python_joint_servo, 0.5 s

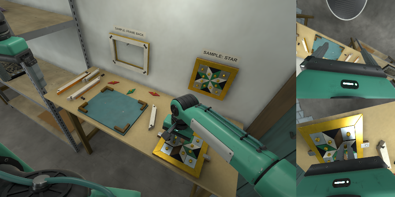R joints 52 82 -67 121 78 -80 58, 433 -431 779, 0 0 -100, 32 95 0, 11. L joints 112 27 -81 126 -63 94 -79, 356 49 1059, 0 0 -100, 0 100 0, 110. Torso joints 537. Camera 83 -368 1325, 72 12 -68, 20 -98 4
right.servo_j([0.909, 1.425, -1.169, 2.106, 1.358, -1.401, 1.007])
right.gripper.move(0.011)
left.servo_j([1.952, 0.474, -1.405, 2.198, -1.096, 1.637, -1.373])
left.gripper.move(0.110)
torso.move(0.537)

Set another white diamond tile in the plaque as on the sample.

right.servo_j([0.899, 1.420, -1.175, 2.101, 1.348, -1.390, 1.000])
right.gripper.move(0.000)
